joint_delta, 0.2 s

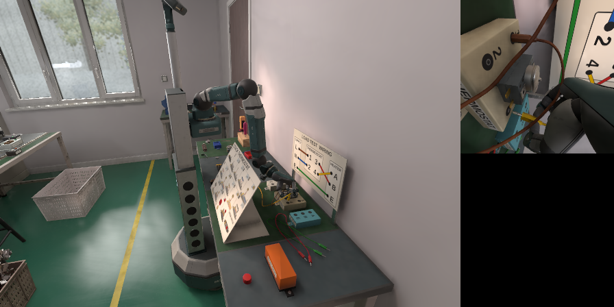R joints 61 69 104 -59 -59, 333 -540 874, -17 -77 -62, 94 -30 12, 1, tips 18 33 106, 20 54 108, 7 45 62. Torso joints 782. Base. Camera -170 -1275 1491, 26 88 -40, 95 -30 -4

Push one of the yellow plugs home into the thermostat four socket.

R500504497497501499t499501499i501495497m500500500
